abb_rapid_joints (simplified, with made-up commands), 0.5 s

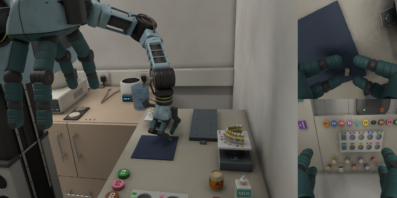R joints 20 107 -2 124 -66 96 122, 341 -360 375, 0 0 -100, 0 100 0, 112, tips 19 -66 131, 19 66 131, -19 66 131, -19 -66 131. L joints 63 46 -103 107 -117 68 136, 370 173 15, -3 1 -100, 38 92 0, 15, tips 19 16 109, 19 -15 109, -19 -16 109, -19 16 109. Torso joints 832. Base. Camera 541 -655 489, -24 90 -36, 97 23 -8
T_ROB_R: MoveAbsJ [19.7,106.8,-1.8,124.3,-66.3,95.8,122.4], v10, fine, tool0;
T_ROB_R: g_MoveTo 111.7;
T_ROB_R: Set_thumb [18.6,-65.9,131.1];
T_ROB_R: Set_index [18.6,65.7,131.2];
T_ROB_R: Set_middle [-18.6,65.7,131.2];
T_ROB_R: Set_ring [-18.6,-65.8,131.2];
T_ROB_L: MoveAbsJ [63.5,46.4,-102.9,106.9,-117.5,67.6,135.9], v10, fine, tool0;
T_ROB_L: g_MoveTo 14.6;
T_ROB_L: Set_thumb [18.6,15.7,109.1];
T_ROB_L: Set_index [18.6,-15.1,109.0];
T_ROB_L: Set_middle [-18.6,-15.7,109.0];
T_ROB_L: Set_ring [-18.6,16.1,109.2];
Set_torso [832.0];
Set_base [0.0,0.0,0.0];

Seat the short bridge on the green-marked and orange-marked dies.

T_ROB_R: Set_thumb [18.6,-65.8,131.2];
T_ROB_R: Set_ring [-18.6,-65.7,131.2];
T_ROB_L: MoveAbsJ [62.6,45.7,-103.2,105.7,-118.3,66.7,135.9], v10, fine, tool0;
T_ROB_L: g_MoveTo 14.2;
T_ROB_L: Set_thumb [18.6,15.5,108.9];
T_ROB_L: Set_index [18.6,-14.3,109.1];
T_ROB_L: Set_middle [-18.6,-15.7,108.7];
T_ROB_L: Set_ring [-18.6,15.9,109.1];
Set_base [-0.1,0.2,0.0];
